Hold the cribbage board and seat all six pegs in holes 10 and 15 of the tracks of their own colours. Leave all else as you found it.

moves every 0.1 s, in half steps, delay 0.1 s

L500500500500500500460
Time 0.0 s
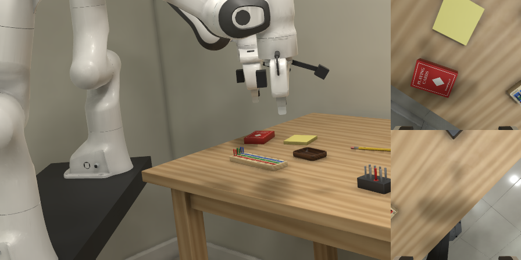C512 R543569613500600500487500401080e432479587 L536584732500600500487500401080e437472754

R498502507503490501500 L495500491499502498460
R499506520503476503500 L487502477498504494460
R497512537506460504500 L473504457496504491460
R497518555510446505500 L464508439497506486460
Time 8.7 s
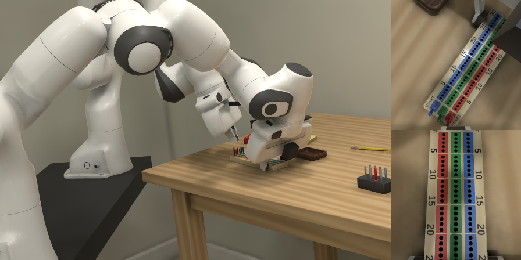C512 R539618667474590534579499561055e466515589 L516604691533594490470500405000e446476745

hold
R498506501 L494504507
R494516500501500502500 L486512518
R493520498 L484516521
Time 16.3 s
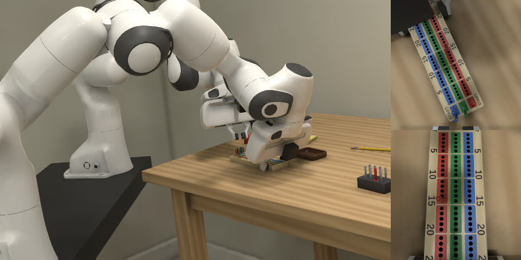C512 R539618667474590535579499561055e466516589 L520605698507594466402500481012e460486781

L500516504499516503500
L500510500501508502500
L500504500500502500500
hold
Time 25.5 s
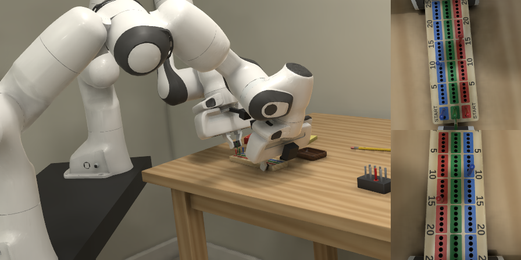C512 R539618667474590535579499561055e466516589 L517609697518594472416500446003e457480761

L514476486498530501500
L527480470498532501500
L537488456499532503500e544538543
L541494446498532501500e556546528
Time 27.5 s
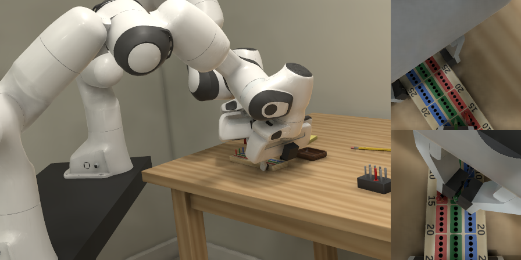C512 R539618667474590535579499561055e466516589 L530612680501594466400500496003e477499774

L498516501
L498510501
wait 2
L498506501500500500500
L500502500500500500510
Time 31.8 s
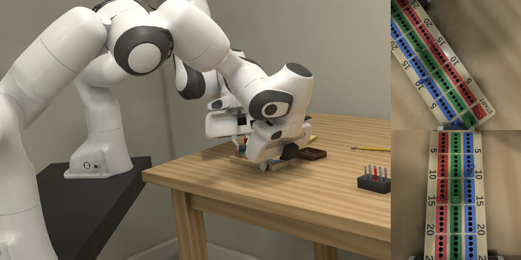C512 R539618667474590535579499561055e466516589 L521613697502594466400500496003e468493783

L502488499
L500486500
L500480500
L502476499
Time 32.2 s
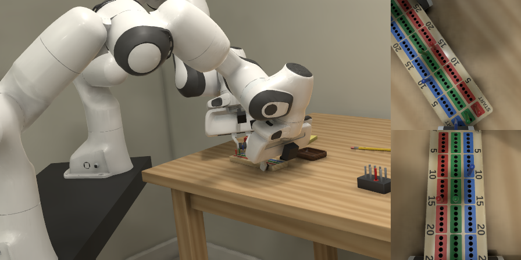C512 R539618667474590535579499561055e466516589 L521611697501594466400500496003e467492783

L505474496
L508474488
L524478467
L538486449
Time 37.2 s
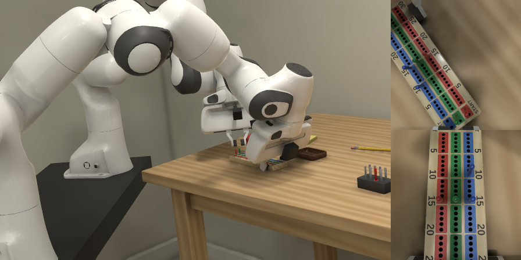C512 R539618667474590535579500561055e466516589 L519609695501594466400500496012e465490782

L500516500
L500510500
hold
hold
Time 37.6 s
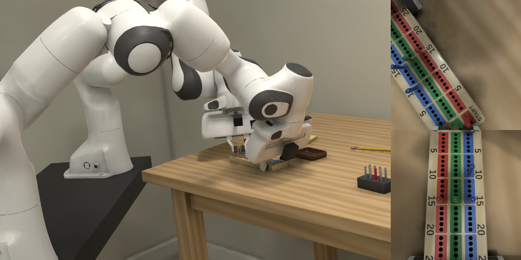C512 R539618667474590535579500561055e466516589 L518613695501594466400500496012e468492781

hold
L500502500500498500488
hold
hold
hold
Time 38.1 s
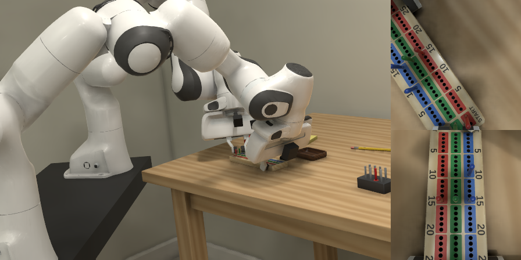C512 R539618667474590535579500561055e466516589 L518613695501594466400500496012e468492780

hold
hold
L502498499
L502494499
L500490500
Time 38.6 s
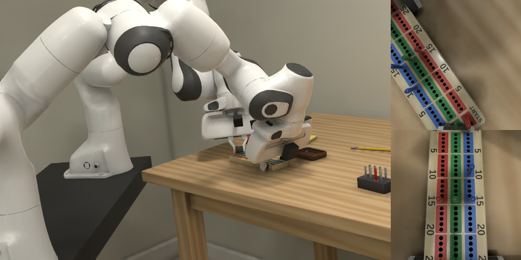C512 R539618667474590535579500561055e466516589 L518613695501594466400500496003e468492780

L500486500
L500482500
L500478500
L500476500500492500500
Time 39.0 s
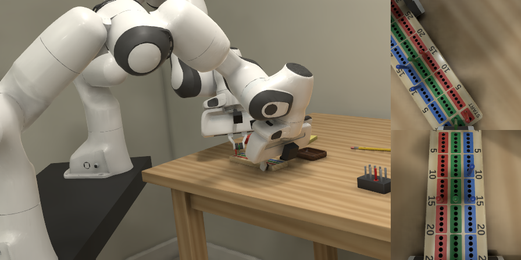C512 R539618667474590535579500561055e466516589 L518611695502594466400500495003e466491781

L500474500500478500500
L501474497500466500500
L504480494500462500500
L506490489500462500500
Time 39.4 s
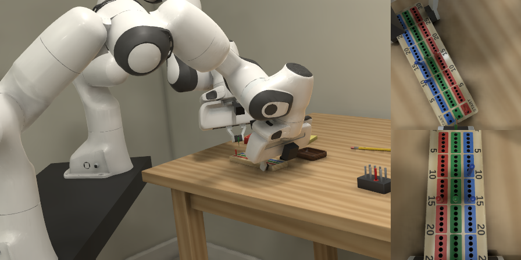C512 R539618667474590535579500561055e466516589 L518605695507594467402500480003e460485778

L508498486500464500500
L510500486502464499500
L511500485502462499500
L513500482501462497500
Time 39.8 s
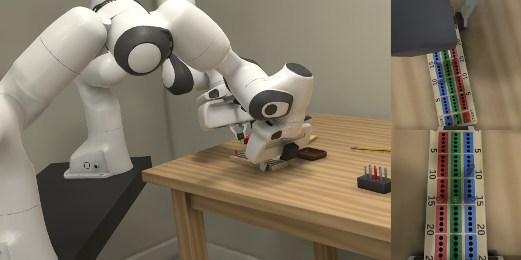C512 R539618667474590535579500561055e466516589 L520604693515594469410499456003e457481766

L513500482501464497500
L512498481500464500500
L512498481500462500500
L513498482502462499500e491500459
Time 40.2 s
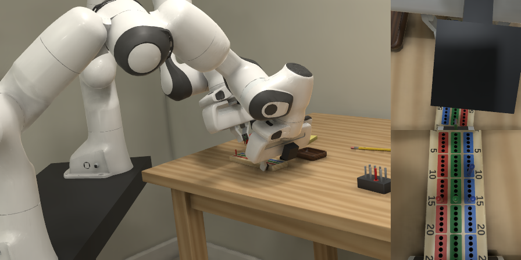C512 R539618667474590535579500561055e466516589 L523604689524594476429500429003e454479753

L511498483502464499500
L508504488502464499500
L506514487500462500500
L505520492500468500500
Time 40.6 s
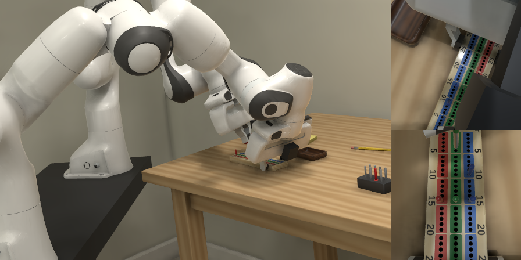C512 R539618667474590535579500561055e466516589 L525604685530594484453500412003e452479745

L503522497500480500500
L500520500500488500500
L500514500
L500510500
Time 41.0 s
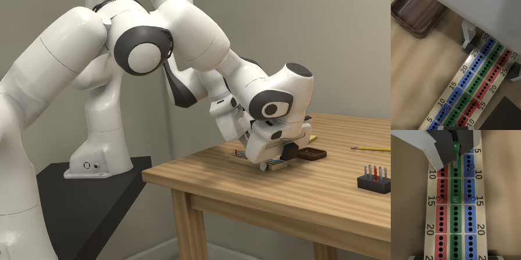C512 R539618667474590535579500561055e466516589 L526608684532594489469500405003e454481740

hold
hold
hold
L500508500
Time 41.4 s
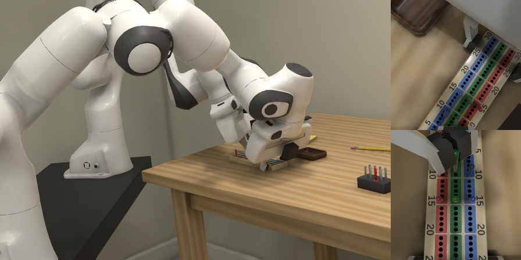C512 R539618667474590535579500561055e466516589 L526609684533594490470500405003e455481739

L500516500
L500520500
L500520500
L498520501
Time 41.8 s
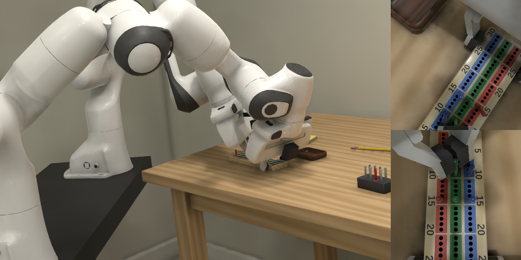C512 R539618667474590535579500561055e466516589 L526612684533594490470500405003e456483738

L498518501
hold
L498510501
hold
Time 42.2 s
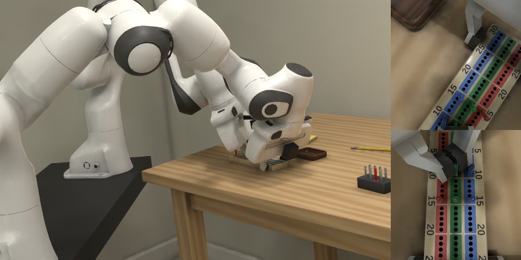C512 R539618667474590535579500561055e466516589 L526614684533594489470500405003e457484736

hold
L498506501
L500502500500500500510
L500502500500500500509
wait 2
L500498500
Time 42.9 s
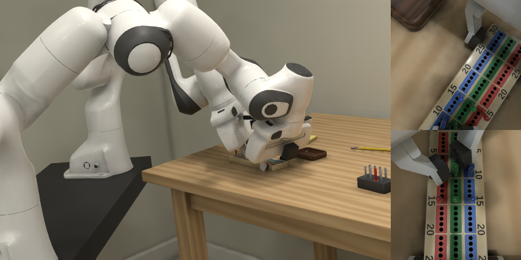C512 R539618667474590535579500561055e466516589 L526614684533594489470500405013e457484736

L500486500
L500476500
L499468503
L493468505
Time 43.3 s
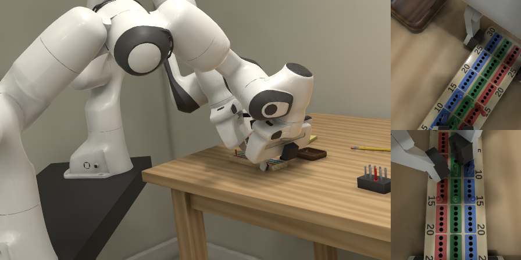C512 R539618667474590535579500561055e466516589 L525611684533594490470500405012e456483738

L477472519
L461480532
L456494536
L460512530
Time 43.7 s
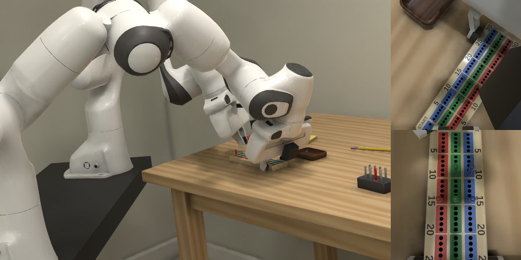C512 R539618667474590535579500561055e466516589 L521605688533594489470500405012e449478743

L477520519501500502500
L492518507
L498514501
hold
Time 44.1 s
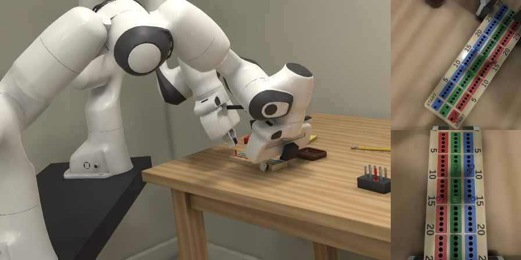C512 R539618667474590535579500561055e466516589 L515607693533594489470500405012e448477743

hold
L501500502
hold
L500502500
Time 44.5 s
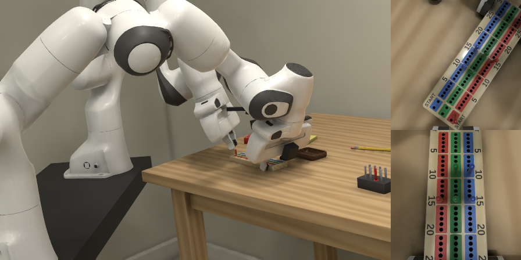C512 R539618667474590535579500561055e466516589 L515608693533594490470500405012e448477743

L501512497
L502522499
L501522502
L501516502
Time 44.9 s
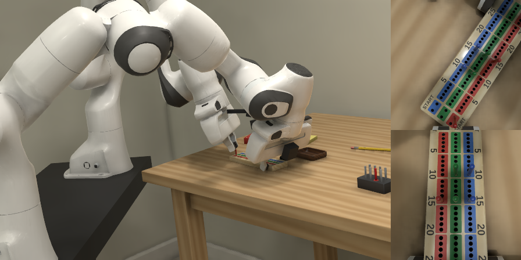C512 R539618667474590535579500561055e466516589 L515611692533594490470500405012e450479741

L502510499
L500506500
hold
L500502500
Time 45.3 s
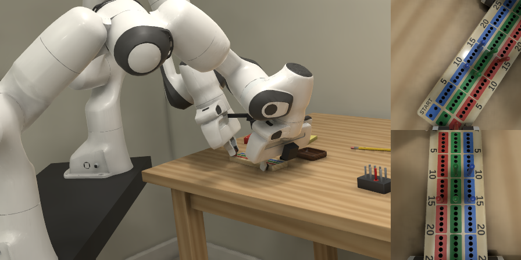C512 R539618667474590535579500561055e466516589 L515613693533594490470500405012e452480739

L500502500500500500488
hold
hold
hold
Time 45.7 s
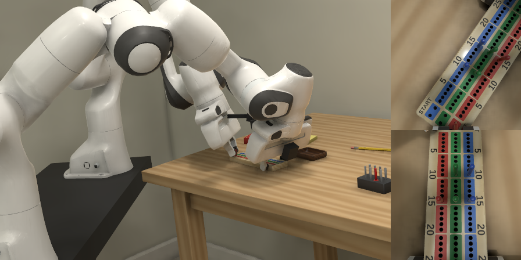C512 R539618667474590535579500561055e466516589 L515613693533594490470500405012e452480739

hold
L502496499
L500492500
L500488500
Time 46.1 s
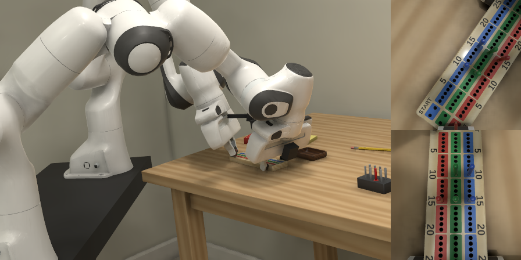C512 R539618667474590535579500561055e466516589 L515613693533594490470500405003e452480739

L500484500
L502480499
L502476499
L501474497
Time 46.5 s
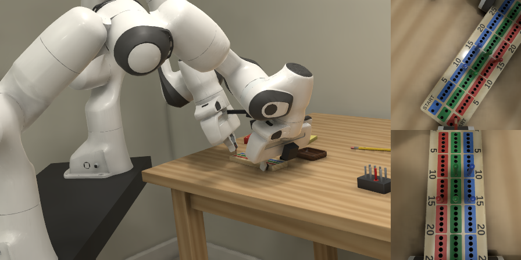C512 R539618667474590535579500561055e466516589 L515610693533594489470500405003e449478742

L506472493
L516478479
L525486465
L531500458
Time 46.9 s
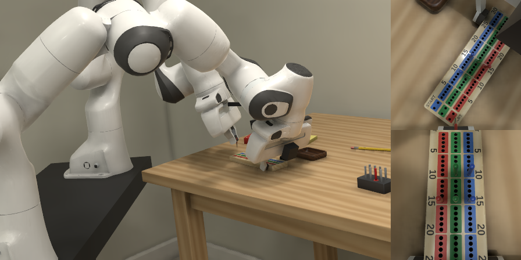C512 R539618667474590535579500561055e466516589 L517604690533594489470500405003e446476744

L532512460
L522520473
L510520488
R494520500 L505516496
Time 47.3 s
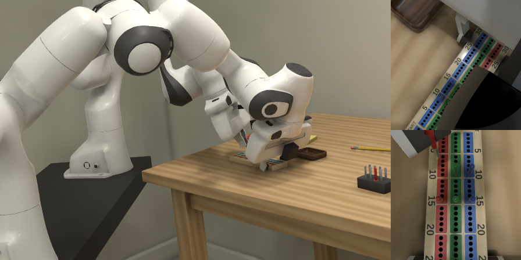C512 R539618667474590535579500561055e466516589 L522606683532594490470500405003e451480740

L502512499
hold
L500502500
hold
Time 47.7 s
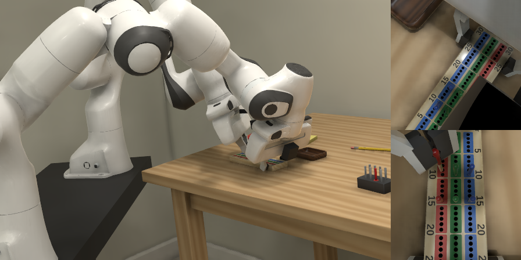C512 R539618667474590535579500561055e466516589 L523609682533594490470500405003e453481738

hold
L500510500
L500518500
L500522500
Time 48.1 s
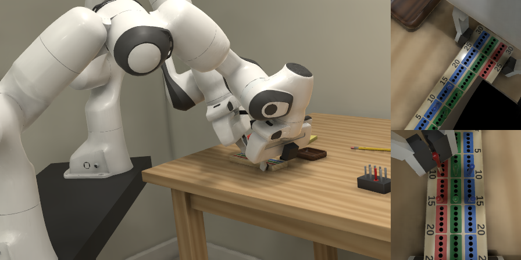C512 R539618667474590535579500561055e466516589 L523610682533594490470500405003e454481738

L501520502
L498520501
L499518503
L499512503
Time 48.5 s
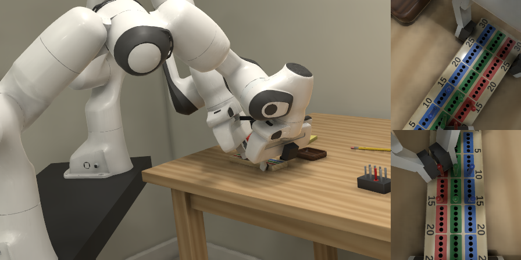C512 R539618667474590535579500561055e466516589 L523614682533594489470500405003e456483735

hold
hold
hold
R496510500 L500506500
R500502500500500500521 L500502500500500500510
